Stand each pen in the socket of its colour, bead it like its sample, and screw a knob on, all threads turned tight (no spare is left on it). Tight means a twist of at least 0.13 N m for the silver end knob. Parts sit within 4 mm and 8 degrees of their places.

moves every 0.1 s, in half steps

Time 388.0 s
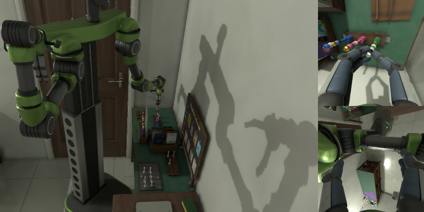C534 R400614478502590543507543410126t500425646i512574647m488574647e399657437 L526819730498597475504525597001t500510647i512489649m488494645e484732657

L499502502500552500500t500498500i500503499m500503498
L499502502500526500500t500497496i500507496m500499501
hold
hold
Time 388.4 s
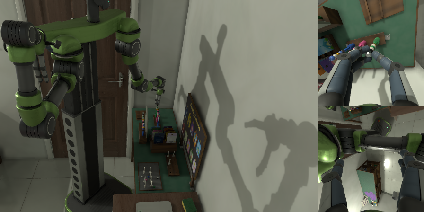C534 R399615478502590543507543410126t500425646i512574647m488574647e399657437 L526819730493597477525524594000t500510646i512489648m488496644e484732657

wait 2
Lt500499500i500502499m500497502
Lt500499500i500501500m500499501
Lt500501500i500499500m500499500
Lt500502500i500499500m500498500
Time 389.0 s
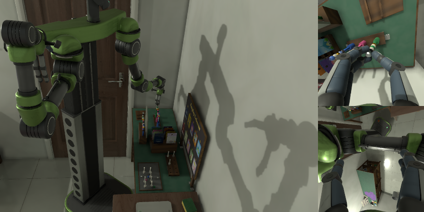C534 R400615478502590543507543410126t500425646i512574647m488574647e399657437 L526819730493597477525524594001t500510646i512488648m488496644e484732657

Lt500504500i500497500m500496500
Lt500505500i500496499m500494500
Lt500508500i500492499m500486502
Li500493498m500484503
